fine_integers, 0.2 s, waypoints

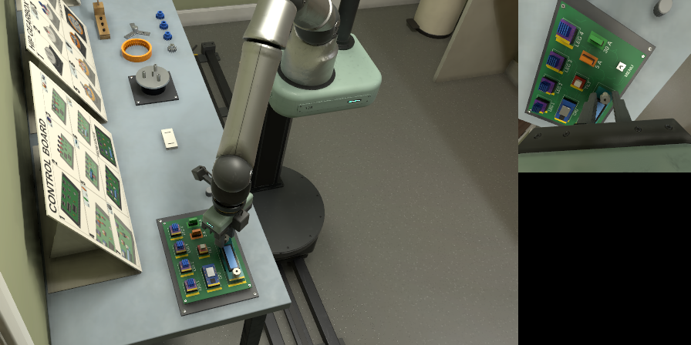R 484 -360 48, 0 0 -100, -56 83 1, 25. Base. Camera 1128 -618 1087, -59 29 -76, 31 94 11
48404,-35963,4841,9180,-30014,-80,2504,0,0,0

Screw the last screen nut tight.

48396,-35965,4841,16441,-26822,-52,2504,-7,-1,0
